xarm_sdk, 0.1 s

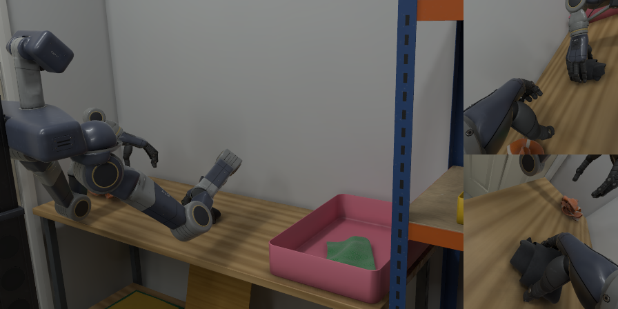R 523 -32 817, -1 5 -100, -24 97 5, 96, tips 15 -13 123, 21 102 125, 4 107 125, -13 107 122, -28 104 102. L 466 187 963, 12 -6 -99, -90 41 -14, 70, tips 15 -4 124, 21 -89 125, 4 -89 125, -13 -90 122, -28 -91 108. Base. Camera -558 -1392 1522, 65 71 -28, 73 -69 -5
right.set_servo_cartesian([523.2, -32.1, 816.6, 177.2, 0.0, -165.8])
right.set_gripper_position(850)
right.move_thumb(15.4, -12.6, 122.9)
right.move_index(20.5, 101.6, 125.5)
right.move_middle(3.8, 106.7, 125.1)
right.move_ring(-12.6, 106.7, 122.0)
right.move_little(-28.2, 104.4, 102.2)
left.set_servo_cartesian([466.4, 187.1, 963.1, -172.1, -0.1, -114.7])
left.set_gripper_position(619)
left.move_thumb(14.9, -4.5, 124.2)
left.move_index(21.0, -89.3, 125.0)
left.move_middle(4.2, -89.4, 125.0)
left.move_ring(-12.5, -89.9, 121.6)
left.move_little(-27.7, -91.2, 108.2)
base.move(0.0, 0.0, 0.0)

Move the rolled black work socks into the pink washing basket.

right.set_servo_cartesian([524.2, -33.0, 817.5, 177.2, 0.1, -165.9])
right.move_thumb(15.4, -12.7, 123.3)
right.move_index(20.6, 106.1, 123.5)
right.move_middle(3.6, 106.9, 125.3)
right.move_ring(-12.6, 106.9, 121.9)
right.move_little(-27.7, 104.3, 102.0)
left.set_servo_cartesian([466.4, 187.1, 963.0, -172.1, 0.0, -114.7])
left.move_thumb(15.0, -4.1, 124.2)
left.move_index(21.0, -89.7, 124.8)
left.move_middle(4.1, -90.1, 125.1)
left.move_little(-27.6, -91.3, 108.1)
